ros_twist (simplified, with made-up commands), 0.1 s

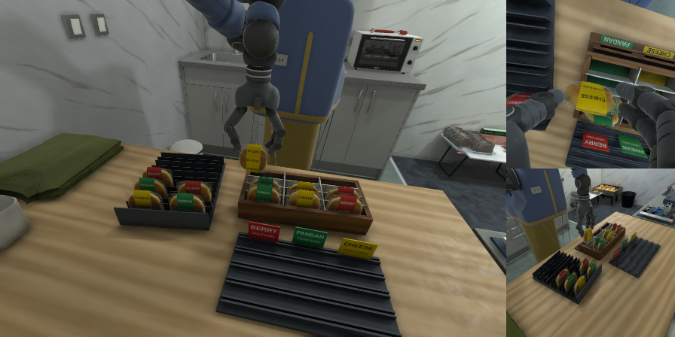R 613 -5 181, 0 -1 -100, -34 94 -1, 70, tips 0 -47 176, 15 43 178, -15 49 178. Base. Camera 1167 160 503, -79 -23 -57, -31 95 5

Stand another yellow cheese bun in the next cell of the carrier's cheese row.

twist: {linear: {x: -0.050, y: 0.277, z: 0.020}, angular: {x: 0.03, y: 0.01, z: -0.06}}
gripper: {position: 0.055}
thumb: {thumb_x: 0.000, thumb_y: 0.000, thumb_z: 0.000}
index: {index_x: 0.000, index_y: 0.000, index_z: 0.000}
middle: {middle_x: 0.000, middle_y: 0.000, middle_z: 0.000}
cmd_vel: {linear: {x: 0.000, y: 0.000}, angular: {z: 0.00}}
